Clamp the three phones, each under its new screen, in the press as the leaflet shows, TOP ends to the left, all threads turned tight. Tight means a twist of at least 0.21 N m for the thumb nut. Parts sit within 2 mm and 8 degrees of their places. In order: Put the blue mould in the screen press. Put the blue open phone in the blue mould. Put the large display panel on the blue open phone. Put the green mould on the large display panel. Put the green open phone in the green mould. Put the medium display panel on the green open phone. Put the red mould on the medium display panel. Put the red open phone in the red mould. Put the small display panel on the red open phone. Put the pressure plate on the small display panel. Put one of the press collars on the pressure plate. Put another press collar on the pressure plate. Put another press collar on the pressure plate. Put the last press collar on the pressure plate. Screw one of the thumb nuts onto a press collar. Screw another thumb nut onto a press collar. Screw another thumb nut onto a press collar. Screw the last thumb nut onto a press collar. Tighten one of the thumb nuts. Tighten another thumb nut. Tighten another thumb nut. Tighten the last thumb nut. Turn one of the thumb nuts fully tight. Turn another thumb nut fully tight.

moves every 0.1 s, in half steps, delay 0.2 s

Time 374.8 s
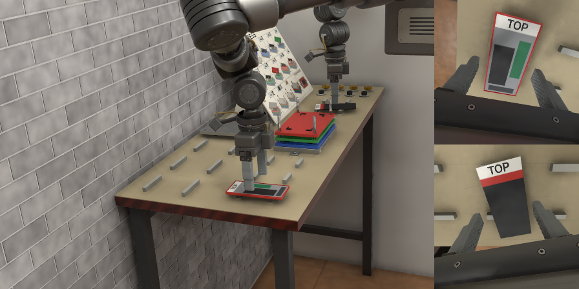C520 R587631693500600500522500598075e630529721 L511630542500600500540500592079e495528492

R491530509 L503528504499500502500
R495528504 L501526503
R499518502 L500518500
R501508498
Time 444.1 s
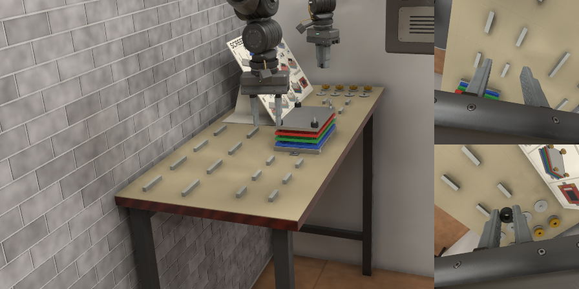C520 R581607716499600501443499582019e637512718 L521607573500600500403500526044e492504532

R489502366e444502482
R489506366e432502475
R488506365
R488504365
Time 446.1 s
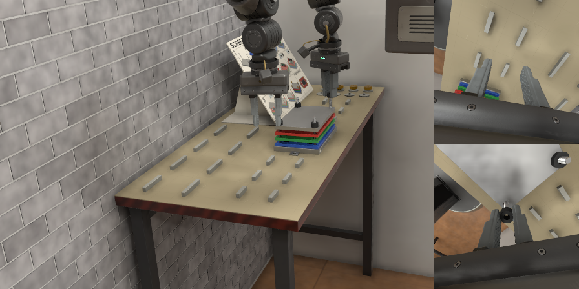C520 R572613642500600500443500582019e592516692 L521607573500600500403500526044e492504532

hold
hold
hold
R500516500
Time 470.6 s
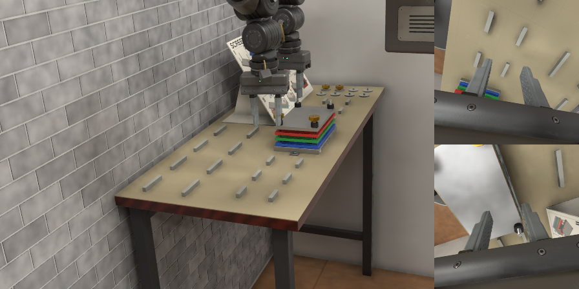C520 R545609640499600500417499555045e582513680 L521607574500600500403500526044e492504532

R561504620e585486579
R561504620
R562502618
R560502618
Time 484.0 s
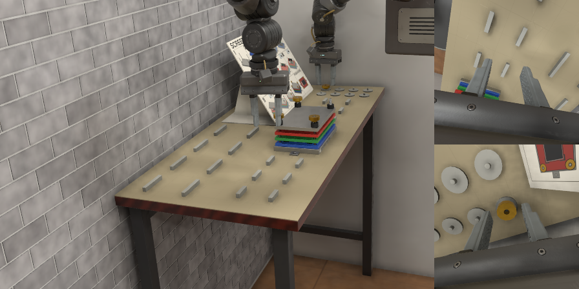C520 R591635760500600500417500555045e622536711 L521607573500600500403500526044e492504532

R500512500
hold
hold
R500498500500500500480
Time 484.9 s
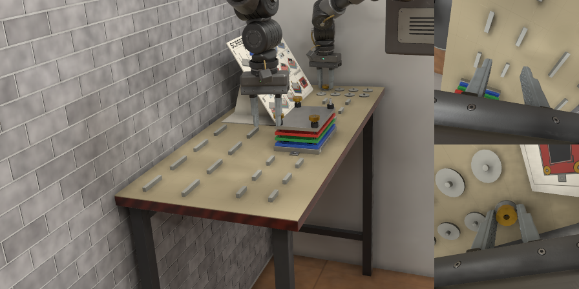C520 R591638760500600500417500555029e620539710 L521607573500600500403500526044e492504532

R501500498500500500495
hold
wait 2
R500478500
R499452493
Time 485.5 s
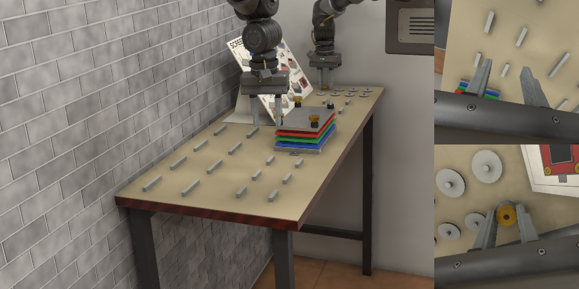C520 R591638760500600500417500555029e620539710 L521607573500600500403500526044e492504532

R496426469
R493412440
R490404420
R488406408
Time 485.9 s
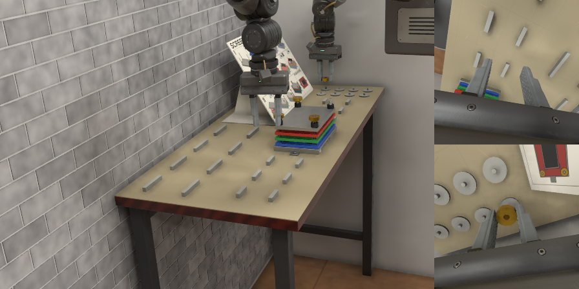C520 R590628756500600500417500555029e626529714 L521607574500600500403500526044e492504532

R485420395
R484436385
R483460378e507466499
R482478371e493476496
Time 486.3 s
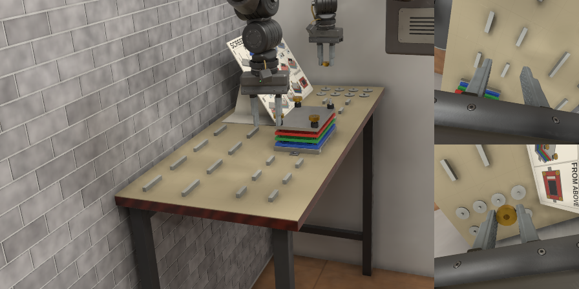C520 R588610737500600501417499555029e638512718 L521607573500600500403500526044e492504532

R482494366
R482502366
R482504366
R482506366
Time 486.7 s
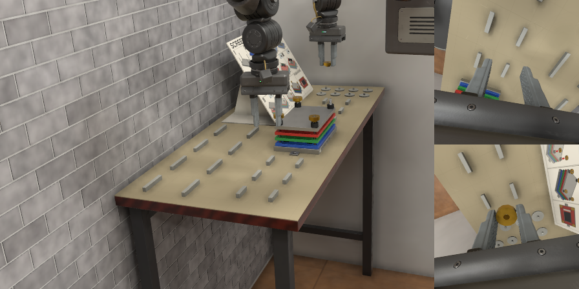C520 R584606710500600501417500555029e638507718 L521607573500600500403500526044e492504532

R482506366
R482504366e413502463
R482504366
R481504368
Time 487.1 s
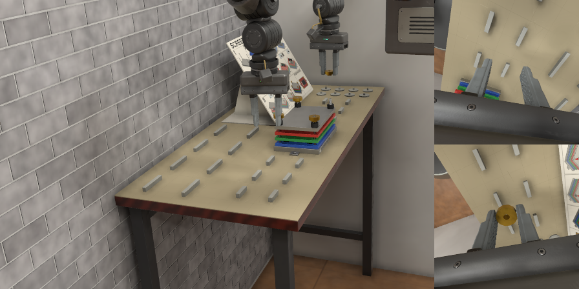C520 R580607683500600500417500555029e626508714 L521607573500600500403500526044e492504532

R483506378
R486508389
R490514411
R493516440
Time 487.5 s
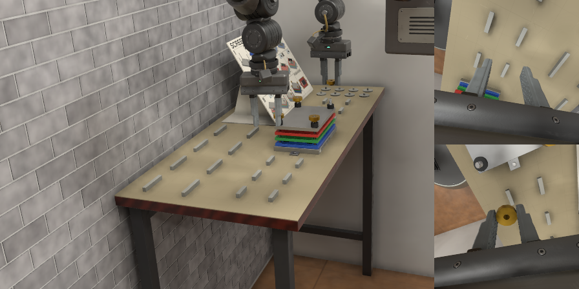C520 R577608656500600500417500555029e606510704 L521607573500600500403500526044e492504532

R496512469
hold
hold
hold
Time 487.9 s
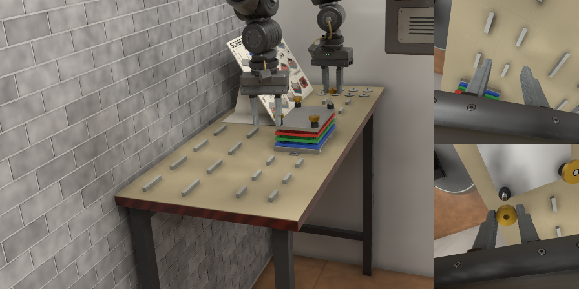C520 R575611645500600500417500555029e595513695 L521607573500600500403500526044e492504532

hold
R495502493
R489504487
R488504485
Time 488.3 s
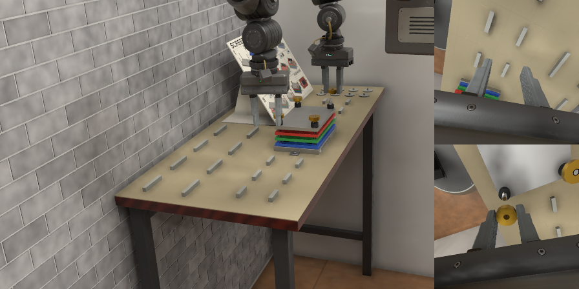C520 R575611645500600500417500555029e595514695 L521607573500600500403500526044e492504532

R490504485
R494508490
R497510496
R500512500
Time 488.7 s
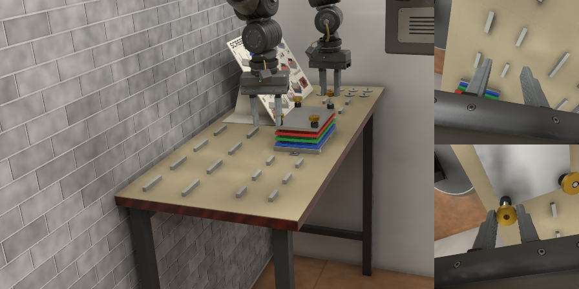C520 R573612642500600500417500555029e592515693 L521607573500600500403500526044e492504532

R500510500
R500508500
hold
hold
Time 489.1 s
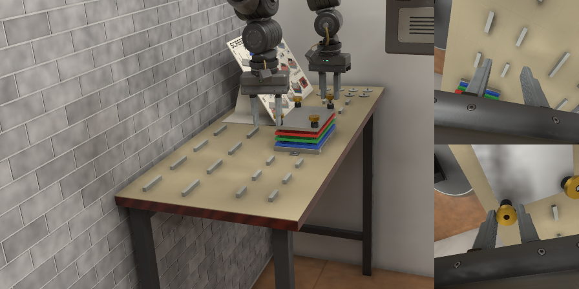C520 R573614642500600500417500555029e592517692 L521607573500600500403500526044e492504532

hold
R500506500
R500512500
R500514500
R500510500e497504496
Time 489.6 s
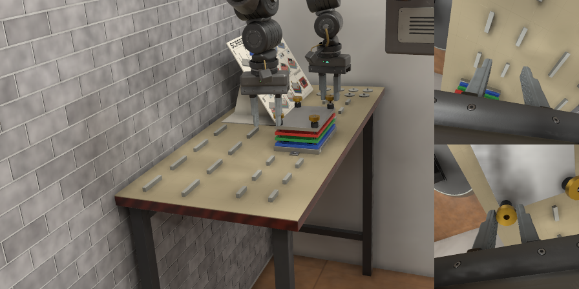C520 R573615642500600500417500555029e592517692 L521607573500600500403500526044e492504532

Re498496499
hold
hold
hold
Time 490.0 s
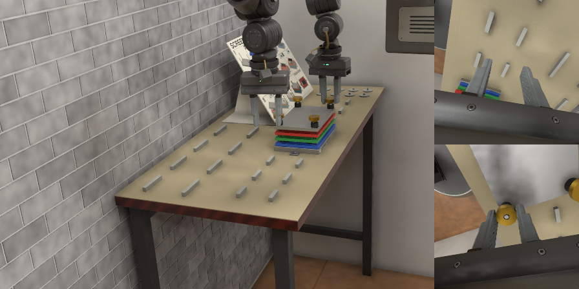C520 R573617642500600500417500555029e591518692 L521607573500600500403500526044e492504532

R500500500
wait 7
R500500500500500500513
hold
hold
hold
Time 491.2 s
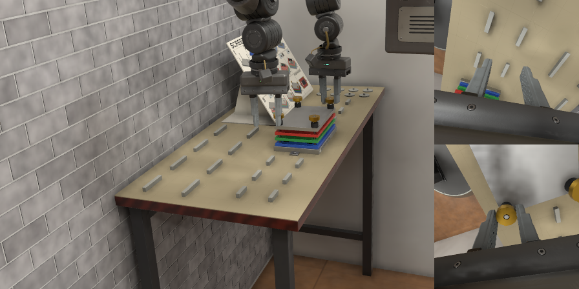C520 R573617642500600500417500555029e591518692 L521607573500600500403500526044e492504532

hold
hold
R500500500500472500500 L508502524500486500500
R500502500500442500500 L514504550500470500500
R499502502500424500500 L519506576500458500500
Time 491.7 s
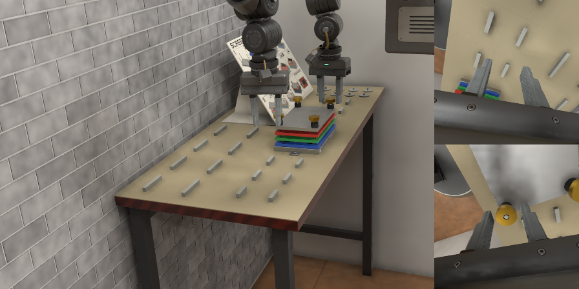C520 R573617642500600500417500555042e591518692 L521607573500600500403500526044e492504532

R501502503500418500500 L522508586500452500500
R501500503500414500500 L524508592500450500500
R500500500500412500500e496488495 L524508592500448500500e528510585
R501500498500414500500 L525508590500448500500e531510582
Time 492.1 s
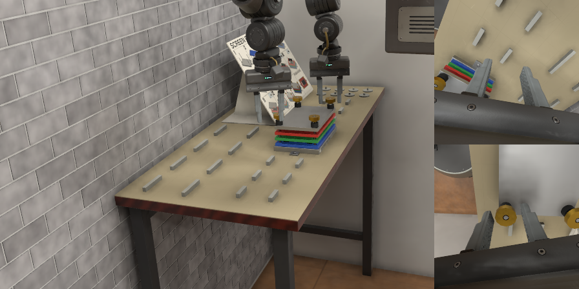C520 R573617642500600500400500509042e591517691 L525609587500600500400500499044e494506546

R500500500500416500500 L523506589502450501500
R500500500500420500500 L522506579502456501500
R500500500500432500500 L516506560500466500500
R501498498500458500500 L509502534500480500500
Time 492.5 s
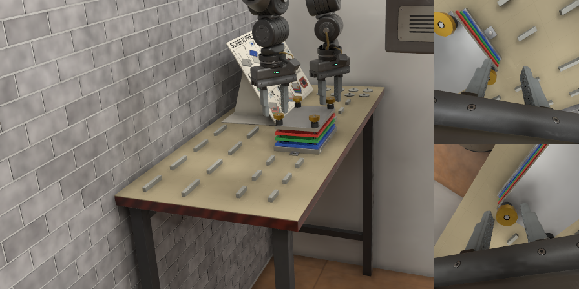C520 R573617642500600500414500450042e590515690 L530610606500600500407500463044e501509563

R501498498500484500500 L503500511
hold
hold
hold
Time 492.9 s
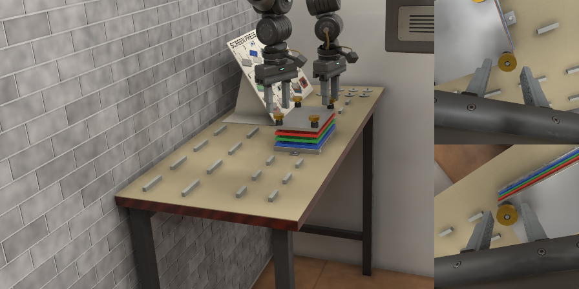C520 R573617642500600500435500424042e590514690 L532611615500600500415500448044e504511570

L501512498
L500524496
L500530496
R500500500500506500481 L499526497502506501479
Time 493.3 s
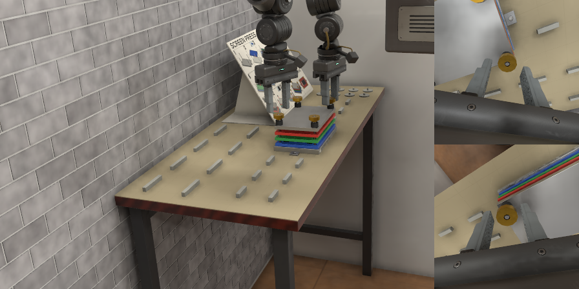C520 R573617642500600500434500424042e590514690 L532612614500600500415500448044e504511570

R500500500500536500500 L501516498502536501500e501498503
R500500500500572500500 L500504500500572500500e505486507
R500500500500602500500 L502498501500602500500
R500500500500618500500e504508502 L498498499500616500500e510472512
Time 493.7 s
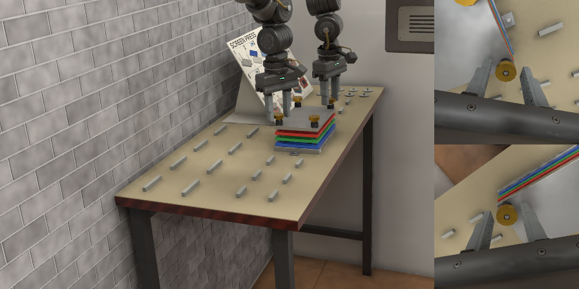C520 R573617642500600500427500431038e590515690 L532617614500600501410500456043e504515570

R500500500500624500500 L500498500500624500500
R500500500500624500492 L500498500500624500500
R500500500500624500500 L500498500500624500490e511474513
R500500500500626500500 L500498500500626500500e507488508
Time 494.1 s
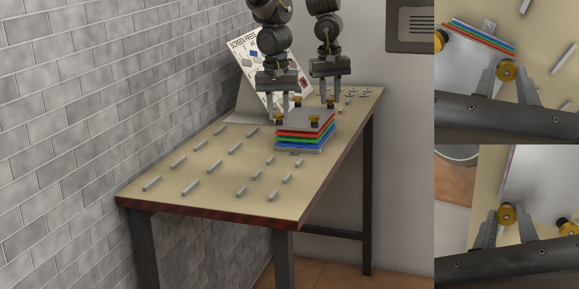C520 R573617642500600500400500504028e591517691 L532617614501600501406500534029e506510572

R500500500500622500500 L500498500499624502500
R498500499502626501500 L500498500502624501500e497504496
R497500501502626501500 L500498500500624500500
R499500502500624500500e503508504 L501498498500624500500e498500499
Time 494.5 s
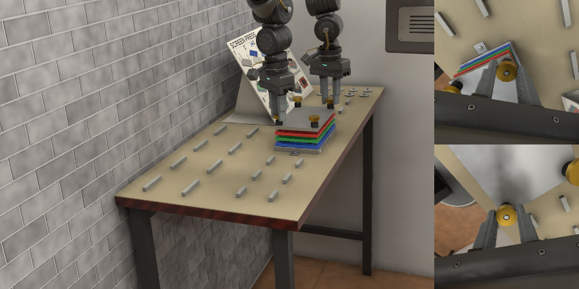C520 R573617642500600500440500580028e592520692 L532617614501600500467500594029e507507574

R499500502500624500504 L501498498500626500500
R499500502500626500500e500502500 L501498498500626500500e498502499
R499500502500626500500e498490499 L499498497500626500500
R499500502500624500500 L499498497500622500500e502496501
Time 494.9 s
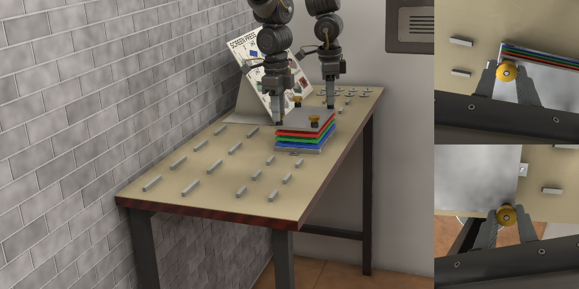C520 R573617642500600500524500597027e593522693 L532617614500600499553500585029e508507575

R499500502502626501500e500500500 L499498497500626500500e497502496
R499500502500624500500 L498498499500624500500
R499500502500626500500e502506501 L498498499500626500500e500502500
R499500502500624500500e496488495 L498498499500624500500
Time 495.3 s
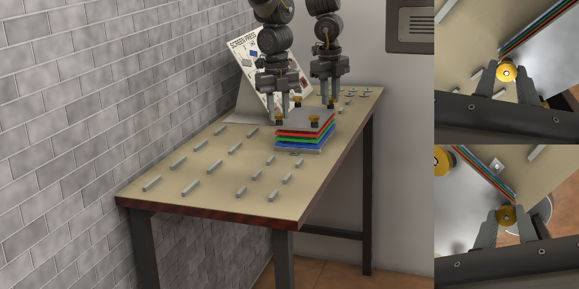C520 R573617642500600500591500541027e592522693 L532617614500600500599500512029e508507575

R499500502501626498500 L498498499500626500500e497504496
R499500502501624498500 L498498499500626500500
R499500502500624500500e504508502 L498498499500622500500e497504496
R499500502500622500500 L498498499499622502500
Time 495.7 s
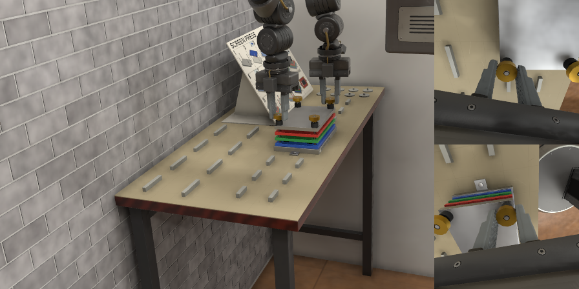C520 R573617642500600500589500454027e592521692 L532617614500600500571500429029e508507575

R499500502500612500500 L498498499500612500500
R499500502500596500500 L498498499500596500500
R499500502500556500500 L498498499500556500500
R499500502500522500500 L498498499499522502500
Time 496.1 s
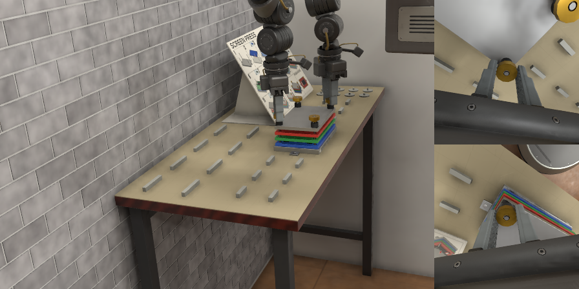C520 R573617642500600500524500403027e593524693 L532617614500600500493500400029e508506575

hold
hold
R499500502500462500513e496490495 L498498499500462500511
R499500502500424500500 L498498499500424500500
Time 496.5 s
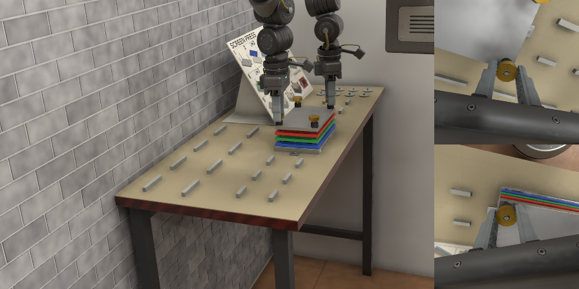C520 R573617642500600500498500400027e593525693 L532617614500600500468500405029e509504576

R500500500500396500500 L498498499500396500500
R503500499500382500500 L501500498500384500500
R503500499500376500500e494484495 L503502499500376500500
R500500500500374500500 L502500501500374500500
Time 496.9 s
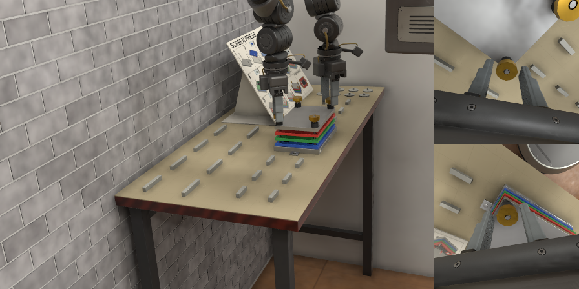C520 R572617642500600500542500409040e593523693 L532617614500600500513500401040e507507574

R500500500500376500500 L502500501500376500500
R500498500500378500500 L500500500500378500500
R500498500500376500500e492482494 L500500500500376500500e491520491
R501500498500374500500 L500500500500376500500
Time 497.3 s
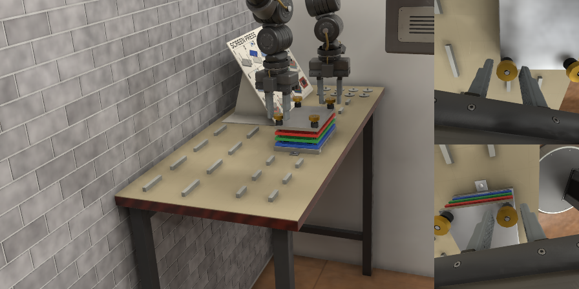C520 R573617642500600500597500476040e592520692 L532617614500600500585500448040e505513571

R501500498500374500500 L500500500500374500500
R500500500500376500500 L501500498500376500500
R500500500500376500500e496486495 L500500500500376500500
R500500500500374500500 L502500501500374500500
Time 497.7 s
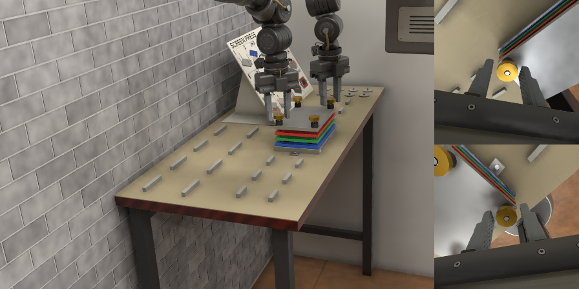C520 R573617642500600500579500561040e591518691 L532617614500600500594500534040e503518569

R502498501500376500500 L500500500500376500500e499518497
R500498500500376500500 L501500498500376500500e500496500
R500500500500376500500 L500500500498376499500
R500502500500374500500e495482493 L502500501498374499500e503496504
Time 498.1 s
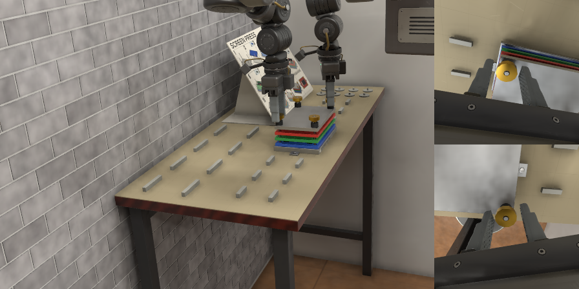C520 R573617642500600500503500600040e590515690 L532617614500600500533500595040e502523567

R500500500498376499500 L500500500500374500500e501496503
R500498500500376500500 L500498500500376500500
R501498498500374500500 L501500498500376500500e500504500
R500500500500374500500 L501500498500374500500e501494503
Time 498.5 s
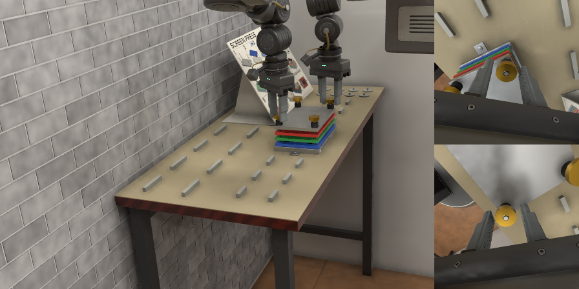C520 R573618642500600500424500565040e589512688 L532617614500600500447500585040e503522567

R500500500500374500500 L500498500500374500500
R500500500500378500500 L500500500500378500500e500498500
R500498500500388500500 L500500500500388500500
R500500500500412500483 L500500500500412500483
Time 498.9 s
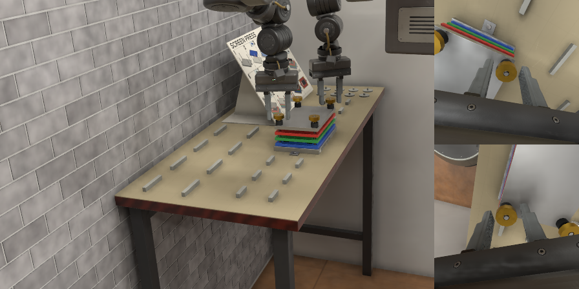C520 R573617642500600500402500481040e588509687 L532617614500600501401500512040e502523567

R500500500500480500500 L500502500500480500500e500500500
R500500500500552500500e500500500 L499500502500552500500
R500500500500600500500 L500498500500598500500
R502500501500616500500 L498498499500618500500
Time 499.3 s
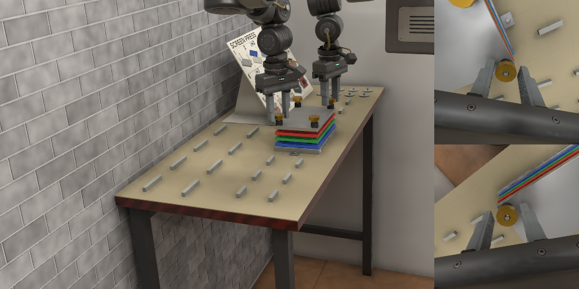C520 R573617642500600500426500432040e587508686 L532617614500600501409500458029e502524567

R500500500500622500500 L498498499500626500500e503474511
R500500500500624500492 L498498499500626500494
R500500500500626500500e505514507 L498498499500624500500
R500500500500626500500 L498498499500626500500
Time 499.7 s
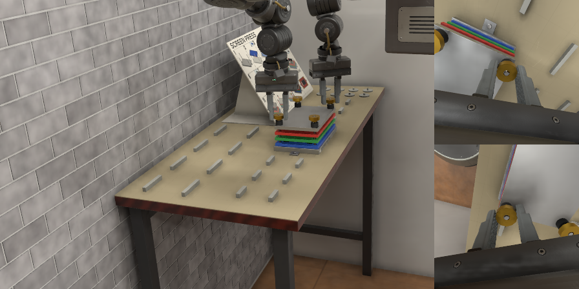C520 R573617642500600500400500503029e588510687 L532617614500600500406500534027e503519569

R500500500500626500500 L498498499500626500500e510470515
R500500500500624500500 L498498499500626500500
R500500500500624500500e505508507 L498498499502624501500
R499500502500626500500 L498498499502626501500
